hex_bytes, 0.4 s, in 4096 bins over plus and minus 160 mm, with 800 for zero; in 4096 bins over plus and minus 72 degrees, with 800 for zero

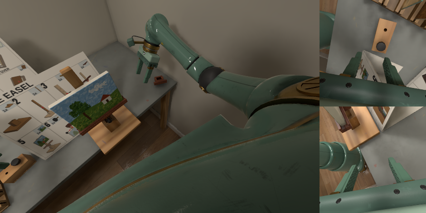R -85 447 425, -35 86 -36, -51 14 85, 70. L -570 484 56, 6 100 2, -84 4 54, 49. Base. Head -30 60. Camera 1419, 0 87 50, 100 0 0

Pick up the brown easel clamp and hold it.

3BE99D8A26E36178B84A68628CB8537E08427FC8D6800800800800800
